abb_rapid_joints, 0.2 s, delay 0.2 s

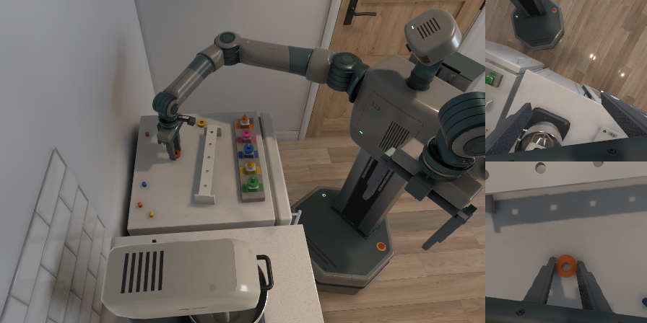R joints 86 63 -94 81 -90 82 -106, 623 -534 865, 0 0 -100, 83 56 0, 38. L joints 146 32 -115 81 -46 106 -135, 538 234 1351, 0 0 -100, 0 100 0, 128. Torso joints 670. Base. Camera 993 278 1940, -41 -45 -79, -77 64 3
T_ROB_R: MoveAbsJ [86.5,63.3,-94.0,81.4,-90.4,82.3,-106.0], vmax, fine, tool0;
T_ROB_R: g_MoveTo 38.2;
T_ROB_L: MoveAbsJ [146.4,31.9,-114.5,80.5,-45.8,106.5,-135.3], vmax, fine, tool0;
T_ROB_L: g_MoveTo 128.0;
Set_torso [670.2];
Set_base [0.0,0.0,0.0];

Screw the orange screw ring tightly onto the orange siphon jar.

T_ROB_R: MoveAbsJ [89.6,68.1,-92.8,90.5,-90.1,86.5,-109.1], vmax, fine, tool0;
T_ROB_R: g_MoveTo 28.0;
T_ROB_L: MoveAbsJ [146.5,32.0,-114.5,80.6,-45.8,106.5,-135.2], vmax, fine, tool0;
Set_base [-0.1,0.1,0.0];
